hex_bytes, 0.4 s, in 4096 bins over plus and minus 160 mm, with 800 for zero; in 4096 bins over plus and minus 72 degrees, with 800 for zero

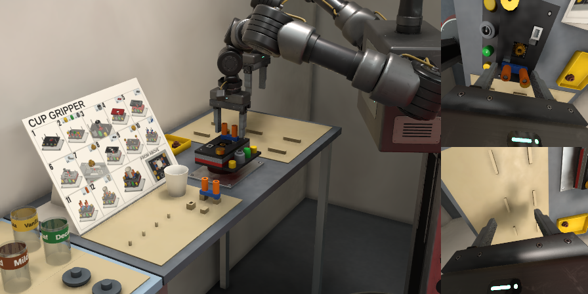R 112 558 1852, 0 100 0, -53 0 -85, 80. L 26 619 1632, 0 100 0, -85 0 52, 70. Base. Camera 728, 0 38 92, 100 0 0

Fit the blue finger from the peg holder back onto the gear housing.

80080080080080080045B91D7A65A4800800800573800800800
